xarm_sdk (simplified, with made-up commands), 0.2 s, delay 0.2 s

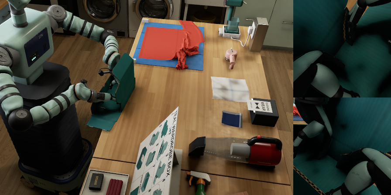R 482 -28 933, 4 49 -87, 96 22 17, 67, tips 12 0 105, 17 79 105, 4 80 105. L 481 62 928, -37 4 -93, -92 11 37, 59, tips 13 -3 105, 18 -74 106, 4 -75 106. Base. Camera 1010 -1021 1966, -23 70 -67, 94 33 2
right.set_servo_cartesian([482.1, -28.4, 933.1, 168.8, -27.3, 108.2])
right.set_gripper_position(709)
right.move_thumb(12.3, -0.3, 104.7)
right.move_index(17.3, 79.1, 105.5)
right.move_middle(3.9, 80.0, 104.9)
left.set_servo_cartesian([480.6, 61.6, 927.9, 158.2, -0.2, -96.5])
left.set_gripper_position(626)
left.move_thumb(12.8, -2.7, 104.7)
left.move_index(17.8, -74.0, 105.9)
left.move_middle(3.8, -75.4, 105.5)
base.move(0.0, 0.0, 0.0)

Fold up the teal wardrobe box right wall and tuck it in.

right.set_servo_cartesian([468.3, -67.4, 934.0, 164.2, -31.8, 123.6])
right.set_gripper_position(773)
right.move_thumb(12.3, -3.3, 104.7)
right.move_index(17.3, 82.1, 105.5)
right.move_middle(3.2, 82.4, 105.0)
left.set_servo_cartesian([479.2, 63.6, 917.6, 156.7, 0.0, -96.4])
left.set_gripper_position(685)
left.move_thumb(12.9, -3.4, 104.7)
left.move_index(17.6, -83.5, 104.1)
left.move_middle(4.2, -76.8, 105.9)
